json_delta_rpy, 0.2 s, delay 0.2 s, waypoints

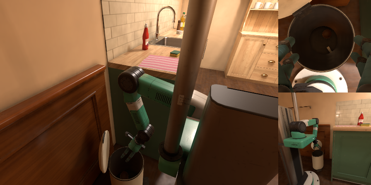R 89 405 465, 3 41 -91, 100 -7 0, 107, tips 19 -62 147, 18 62 147, -18 62 147, -18 -62 147. Camera -412 130 1266, 78 34 -53, 41 -91 2

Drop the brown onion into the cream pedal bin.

{"arm": {"position": {"x": 12.5, "y": -22.9, "z": 66.0}, "rotation": {"roll": 0.3, "pitch": 0.0, "yaw": -2.2}, "grip": 1.00, "thumb": {"thumb_x": 0.0, "thumb_y": -12.0, "thumb_z": -0.8}, "index": {"index_x": 0.0, "index_y": 12.2, "index_z": -0.9}, "middle": {"middle_x": 0.0, "middle_y": 12.2, "middle_z": -0.9}, "ring": {"ring_x": 0.0, "ring_y": -12.1, "ring_z": -0.9}}}
